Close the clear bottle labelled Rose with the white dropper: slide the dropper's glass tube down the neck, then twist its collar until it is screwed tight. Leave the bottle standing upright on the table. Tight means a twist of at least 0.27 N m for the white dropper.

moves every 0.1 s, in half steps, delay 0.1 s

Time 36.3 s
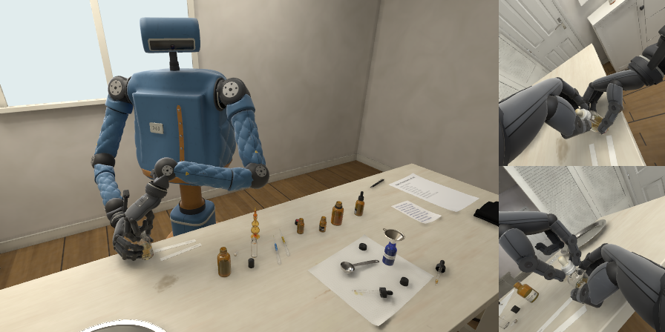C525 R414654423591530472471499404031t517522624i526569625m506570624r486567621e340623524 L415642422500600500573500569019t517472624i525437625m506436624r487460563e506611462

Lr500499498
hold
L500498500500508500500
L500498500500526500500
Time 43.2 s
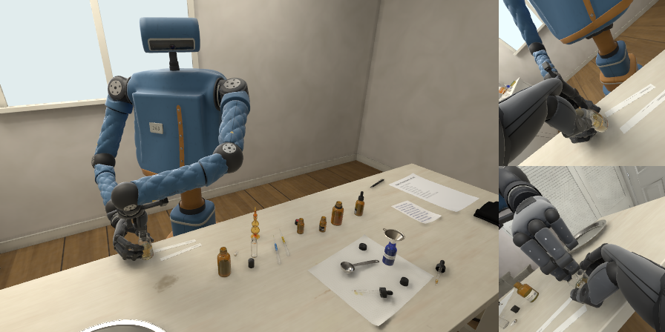C525 R415654423591530472471499404032t518521624i525568624m506570624r486567621e340624524 L415643423500600500537500407015t519470623i525437625m506440623r486457556e482585440

L500498503498532499500
L503496502498530499500t499474490i499517494m500508497
L503496502501520498500
hold
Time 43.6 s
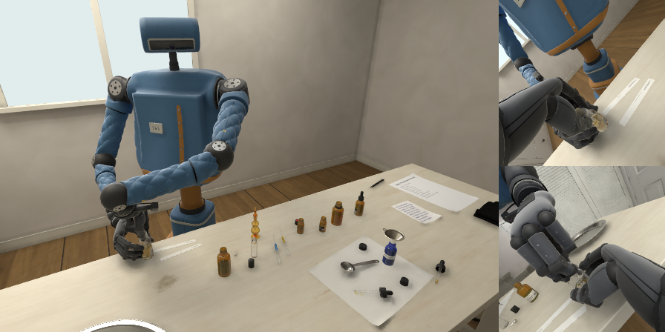C525 R415654423591530471470499404032t518521624i525568624m506570624r486567620e341624525 L415643423500600500515500401014t521469623i525436625m506441623r486457556e476583440

hold
hold
Rt501531490i499485496m500492498r500498500 L503496502498512499500t497475490m500507497
L503496502498520499500
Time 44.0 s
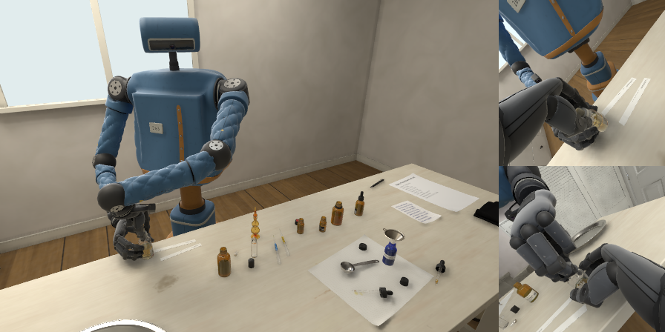C525 R415654423591530471470499405032t518521624i525568624m506570624r486567620e341624525 L416643423500600500512500401014t521469623i525436625m506441624r486457556e474583440

hold
Lt496475490i499518494
L503498502500502500500
hold
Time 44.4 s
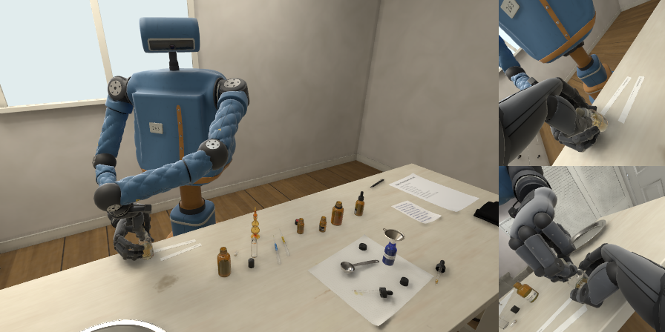C525 R415654423591530471470499405032t518521624i525568624m506570624r486567621e341624525 L415643423500600500505500400014t520469623i525436625m506441624r486457556e473583440

hold
L503498502498512499500t495475490
L503498502498520499500
L503498502500514500500
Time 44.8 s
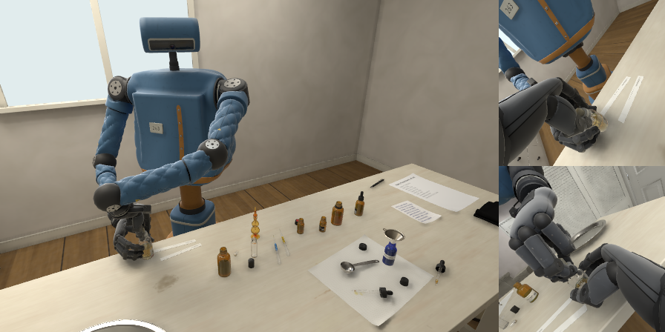C525 R415654423591530471470499405032t517521624i525568624m506570624r486567621e341624525 L415643423500600500500500400014t520469623i525436625m506441624r486457556e471582440

hold
hold
L503498502498510499500
L503498502498518499500
